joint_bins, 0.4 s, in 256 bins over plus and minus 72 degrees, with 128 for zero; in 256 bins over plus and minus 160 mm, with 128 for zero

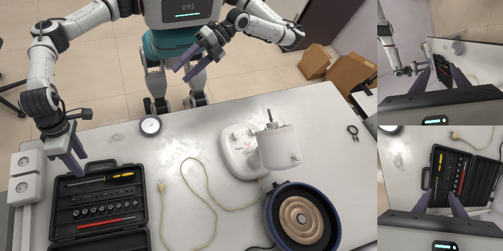R joints 98 54 -85 58 -93 87 -80, 610 -473 160, 26 1 -97, 96 -10 26, 55. L joints 78 32 -62 126 -105 59 100, 396 -91 255, 26 -80 -54, 3 56 -83, 64. Torso joints 246. Camera 903 -254 845, -44 19 -88, 28 96 7

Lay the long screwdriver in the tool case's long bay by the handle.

132 127 129 127 128 132 128 119 128 128 128 128 128 128 128 128 128
